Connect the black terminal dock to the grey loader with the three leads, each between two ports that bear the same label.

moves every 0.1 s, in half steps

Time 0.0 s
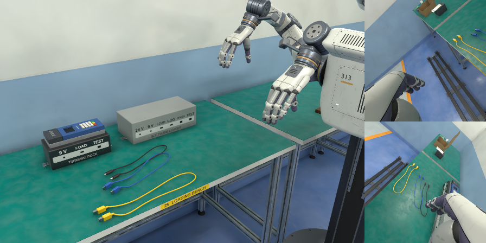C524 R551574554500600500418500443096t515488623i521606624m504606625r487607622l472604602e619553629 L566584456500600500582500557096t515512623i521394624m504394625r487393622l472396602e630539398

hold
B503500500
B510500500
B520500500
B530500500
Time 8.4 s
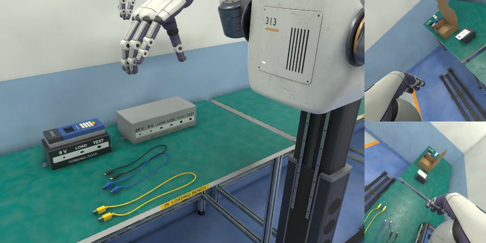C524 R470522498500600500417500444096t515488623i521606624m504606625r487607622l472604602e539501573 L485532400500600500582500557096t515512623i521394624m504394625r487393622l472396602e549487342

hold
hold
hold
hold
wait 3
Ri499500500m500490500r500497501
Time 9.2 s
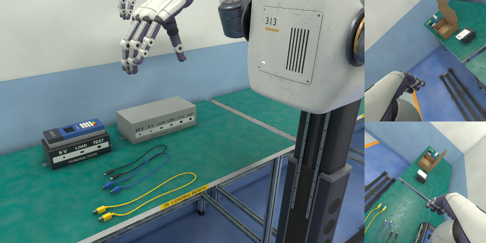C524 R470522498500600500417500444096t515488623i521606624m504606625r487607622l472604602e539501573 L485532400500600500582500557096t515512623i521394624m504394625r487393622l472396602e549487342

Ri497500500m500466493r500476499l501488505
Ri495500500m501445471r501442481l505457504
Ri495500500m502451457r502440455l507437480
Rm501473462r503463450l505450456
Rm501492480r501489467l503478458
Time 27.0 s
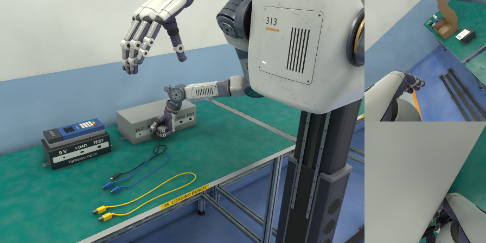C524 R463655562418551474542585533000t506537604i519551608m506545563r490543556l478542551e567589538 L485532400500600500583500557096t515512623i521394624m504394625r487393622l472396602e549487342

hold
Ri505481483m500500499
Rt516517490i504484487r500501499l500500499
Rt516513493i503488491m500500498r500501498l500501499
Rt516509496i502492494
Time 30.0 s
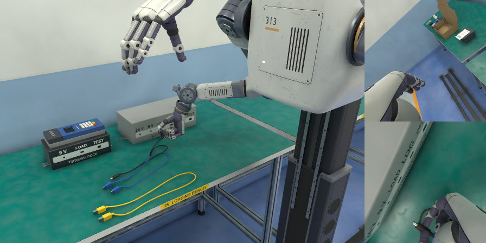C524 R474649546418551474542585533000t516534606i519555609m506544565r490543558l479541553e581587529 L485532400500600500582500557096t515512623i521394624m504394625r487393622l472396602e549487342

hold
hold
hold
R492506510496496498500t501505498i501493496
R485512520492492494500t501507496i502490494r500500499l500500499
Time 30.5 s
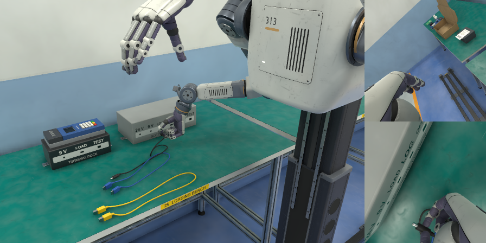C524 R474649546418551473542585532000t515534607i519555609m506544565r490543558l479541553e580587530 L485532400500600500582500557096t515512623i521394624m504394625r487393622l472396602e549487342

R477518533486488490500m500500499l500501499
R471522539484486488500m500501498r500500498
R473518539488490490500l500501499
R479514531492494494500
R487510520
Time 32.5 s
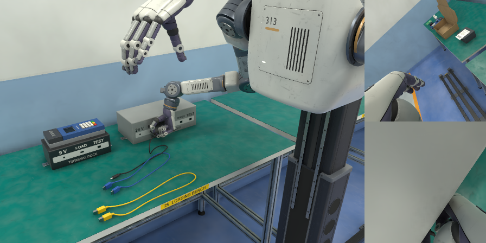C524 R465655558425554460550584521000t515534606i520554609m506545563r490543556l478542551e563586543 L485532400500600500582500557096t515512623i521394624m504394625r487393622l472396602e549487342

R496500506
R494500508
R494500508t501508495i501489493
Rt501510495i501488492
Rt502511494i502486491
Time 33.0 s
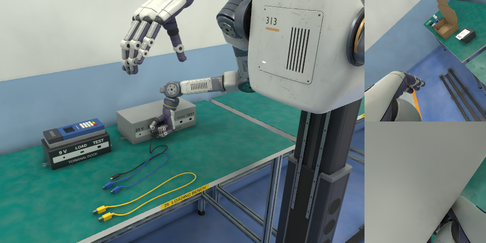C524 R465655559426554460550584521000t513535606i521554609m506545563r490543556l478542551e562586544 L485532400500600500582500557096t515512623i521394624m504394625r487393622l472396602e549487342

Rt502512493
Rt503514492i501484489
Ri504482487
hold
Rt504518490i504480485
R496498504t504518489i504479484
R494500506
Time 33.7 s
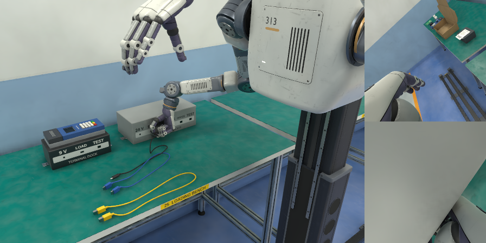C524 R464655559426554460550584521000t512535606i519554609m506545563r490543556l478542551e562586544 L485532400500600500582500557096t515512623i521394624m504394625r487393622l472396602e549487342

R492500510
R490498512t505518489r499501499
R488496514
R486496514
R484496514
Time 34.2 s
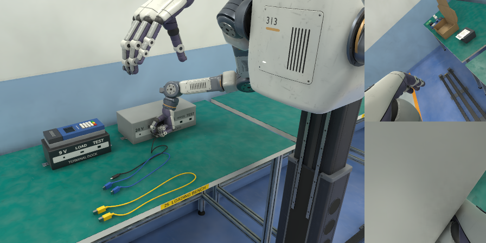C524 R464656561426554460550584520000t508537605i519554609m506545563r489543556l478542551e561586544 L485532400500600500582500557096t515512623i521394624m504394625r487393622l472396602e549487342

R484496514
R484494512
Rt512518490i504480485
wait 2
R488494508e496494510
R490494504
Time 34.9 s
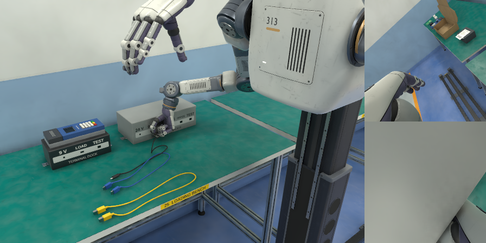C524 R464656561426554461550584521000t508537605i519554609m506545563r489543556l478542551e561586545 L486532400500600500582500557096t515512623i521394624m504394625r487393622l472396602e549487342

R494494500
R498494496
R500496494
R500496492
hold
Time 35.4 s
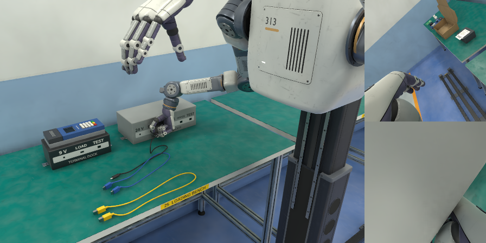C524 R464655560425554461549584521000t512536606i519554609m506545563r489543556l478542551e562586544 L485532400500600500582500557096t515512623i521394624m504394625r487393622l472396602e549487342

hold
hold
Rt505515491i503484489
Rt502505498i501494497
Rt500499500i500501500
Rt500497500i500503500
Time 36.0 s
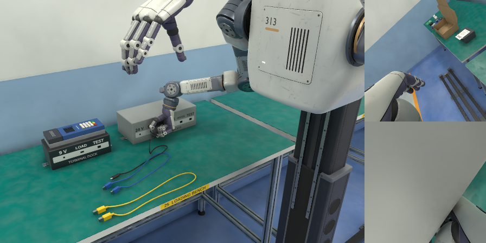C524 R464655560425554460549584521001t512535607i519555610m506545563r489543556l478542551e562586544 L485532400500600500582500557096t515512623i521394624m504394625r487393622l472396602e549487342

Rt500495500i499504500
R502500500t502490501i498511498m500499505r500498504l501498503
Rt504494500m500500506r500499503l500499503
Rt504500500i499505499m500500506r500498507l501498505
Rm500500506r500499504l500499503
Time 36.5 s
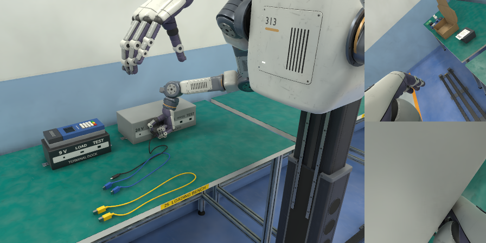C524 R464655559425554460549584521014t516526607i517566608m506545569r490542560l478540554e562586544 L485532400500600500582500557096t515512623i521394624m504394625r487393622l472396602e549487342

R502502496504502502500t502503500m500499505r500500504l500500502
R506502490508502506500i500499500r500500502l500500502
R508502486512504508500r500500502
R508500486514504510500m500500501r500500502
R508500486512504508500r500500502l501500501
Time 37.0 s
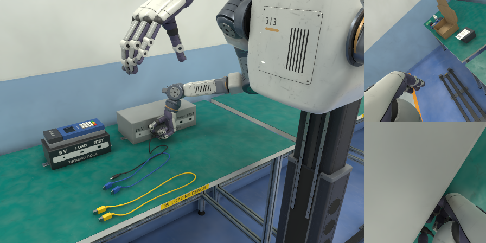C524 R465655557422553466546585526010t518530607i517565608m506544574r490541564l478540558e567587541 L485532400500600500582500557096t515512623i521394624m504394625r487393622l472396602e549487342

R506502488510502506500l501500501
R502502492506502504500r500499501l501500501
hold
Rl500500501
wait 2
R500498500
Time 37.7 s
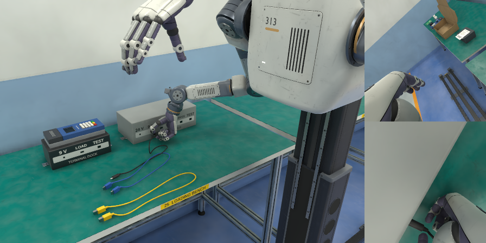C524 R466655556420552470544585530010t518530607i517565608m506544574r490540566l478539559e569588538 L485532400500600500582500557096t515512623i521394624m504394625r487393622l472396602e549487342

Rt500505500i501495500
R500498500
Ri501495500
Ri500495500
Ri500495500
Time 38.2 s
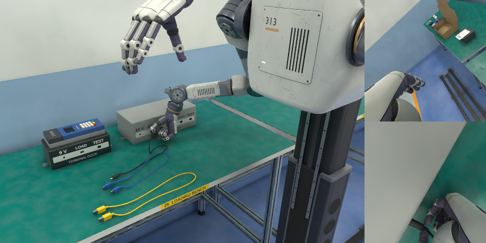C524 R466655556420552470544585530002t518535607i518559608m506544574r490540566l478540560e569588538 L485532400500600500582500557096t515512623i521394624m504394625r487393622l472396602e549487342

Rt500501500i500495500
Rt500502500i501494500
Rt500503499i501495499
Rt500499499i500499499
Rt501505496i501495496m500500499r500500499l501500499
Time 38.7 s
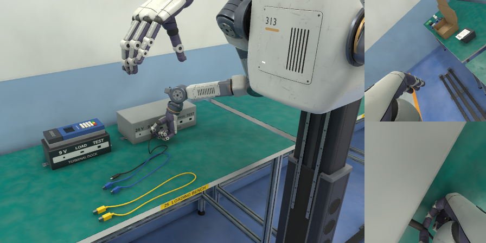C524 R466655556420552470544585530000t517535607i519554609m507544574r490540566l478540560e569588538 L485532400500600500582500557096t515512623i521394624m504394625r487393622l472396602e549487342

Rt501510494i502490493m500500497r500500497l501500497
Rt502514492i503487491
Rt502514492i503487491m500500497r500500497l501500497
Rm500500497r500500497l501500498
Ri503487492m500500497l500500498
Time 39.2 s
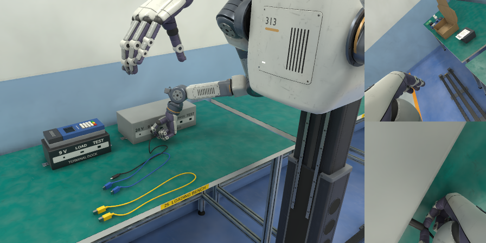C524 R466655556420552470544585530000t518536606i519553608m507544570r490540562l479540556e569588538 L485532400500600500582500557096t515512623i521394624m504394625r487393622l472396602e549487342

Rm500500497r500500497l500500498
Rm500500497l500500498
Rt502514492m500500497r500501497l500501498
R500498502t502516491i503486490m500500497l500501498
R498498504m500500497r500501498l500501498
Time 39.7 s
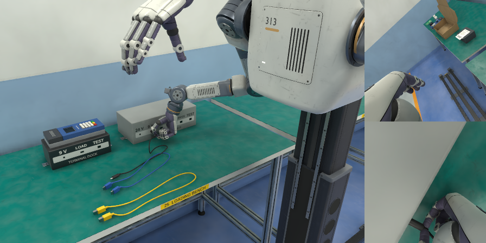C524 R466655556420552470544585530000t518536606i519553608m507544565r490541558l478541553e569588538 L485532400500600500582500557096t515512623i521394624m504394625r487393622l472396602e549487342

R494498508i503485490m500501498r500501498
R492498512m500501498l500501499
R490498514r500501499
R488498516
R486498518
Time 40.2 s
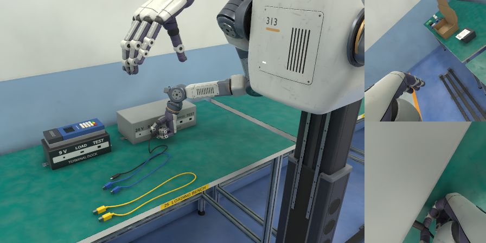C524 R465655557420552470544585529000t517537606i519553608m507545562r490542556l478542551e568588538 L485532400500600500582500557096t515512623i521394624m504394625r487393622l472396602e549487342

R486498516t503516491r500502499
R488496516
hold
hold
hold
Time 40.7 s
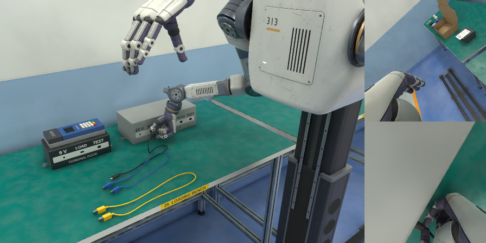C524 R465655557420552470544585529000t516537606i519553608m507545562r490543556l478542551e567588539 L486532399500600500582500557096t515512623i521394624m504394625r487393622l472396602e549487342

R490498514
R494498510
R498498504
R500498500
R504500498
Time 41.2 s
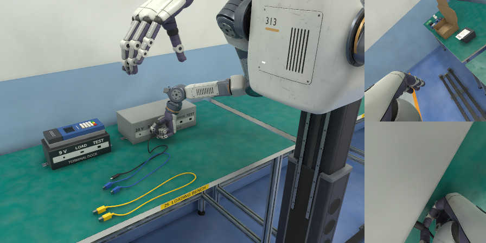C524 R465655557420552470544585529000t517537606i519553608m507545562r490543556l478542551e568588538 L485532400500600500583500557096t515512623i521394624m504394625r487393622l472396602e549487342

R506500496
R506500494
hold
R506500496
hold
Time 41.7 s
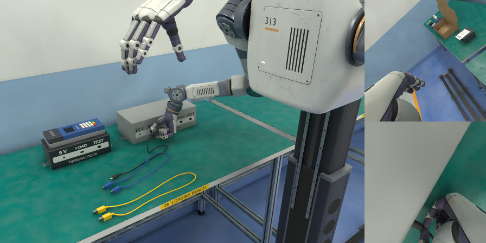C524 R465655556420552470544585530000t518537606i519552608m507545562r490543556l478542551e569588538 L485532400500600500582500557096t515512623i521394624m504394625r487393622l472396602e549487342

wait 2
Rt502514492i503487491m500500501r499499501
Rt501506496i501497496m500499505r500497503l500499501
Rt500496499i499508499m500499506r500497505l500499504
Rt500492501i499512500m500499506r500498509l501498505
Rt499491502i498512501m499500506
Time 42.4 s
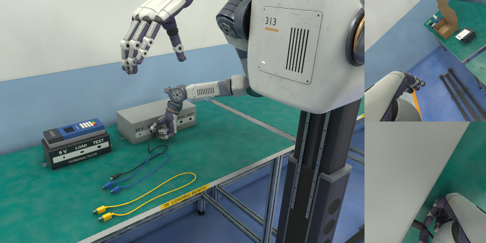C524 R466655556420552470544585530002t518534606i519559607m507544568r490540561l478540555e569588538 L485532400500600500582500557096t515512623i521394624m504394625r487393622l472396602e549487342

Rt500494501i499507501m499500506
Rt500499499i500502500l500500502
Ri500499500m500500502
R500498500l500500502
R504496502
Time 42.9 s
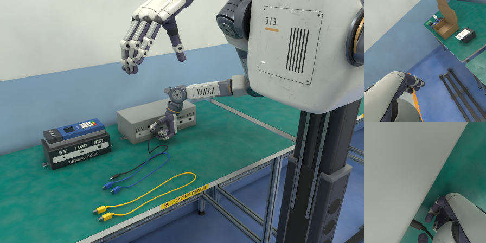C524 R466655556420552470544585530010t518529606i518565608m506544574r490540566l478540558e569588538 L485532400500600500582500557096t515512623i521394624m504394625r487393622l472396602e549487342

R512492504l500500501
R520486507l501500501e520484507
R526476505
R534464503
R532456493502496500500
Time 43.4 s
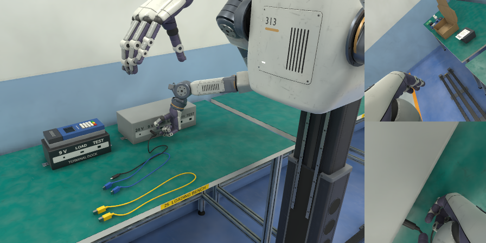C524 R471650557420552470544585530010t518530606i518565608m506544574r490540566l479539559e575584538 L485532400500600500582500557096t515512623i521394624m504394625r487393622l472396602e549487342

R523456481508490500500
R505466468512482500500i500501500
R489480458518474500500
R475492455522468499500
R469498453522468499500
